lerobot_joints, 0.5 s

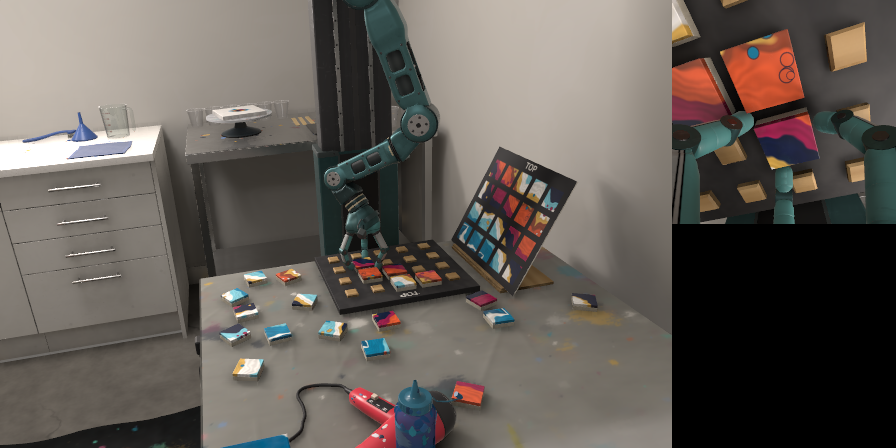R joints 114 -28 92 13 -102 18, 93 -29 39, 0 1 -100, -69 -72 -1, 65, tips 0 -41 152, 35 20 152, -36 21 153. Torso joints 841. Base. Camera 1448 -313 705, -92 14 -37, 18 98 -6
{"j1.pos": 114.2, "j2.pos": -28.0, "j3.pos": 91.5, "j4.pos": 12.6, "j5.pos": -101.9, "j6.pos": 17.8, "grip.pos": 44, "thumb_x.pos": 0.0, "thumb_y.pos": -41.3, "thumb_z.pos": 152.3, "index_x.pos": 34.7, "index_y.pos": 20.0, "index_z.pos": 152.4, "middle_x.pos": -35.9, "middle_y.pos": 20.7, "middle_z.pos": 152.5, "t1.pos": 840.7, "forward.pos": 0.0, "left.pos": 0.0, "turn_left.pos": 0.0}

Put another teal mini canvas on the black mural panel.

{"j1.pos": 109.2, "j2.pos": -30.1, "j3.pos": 101.3, "j4.pos": 16.3, "j5.pos": -108.2, "j6.pos": 24.4, "grip.pos": 48, "thumb_x.pos": 0.0, "thumb_y.pos": -43.5, "thumb_z.pos": 152.3, "index_x.pos": 37.9, "index_y.pos": 21.5, "index_z.pos": 152.4, "middle_x.pos": -37.6, "middle_y.pos": 22.0, "middle_z.pos": 152.5, "t1.pos": 840.7, "forward.pos": 0.0, "left.pos": 0.0, "turn_left.pos": 0.0}
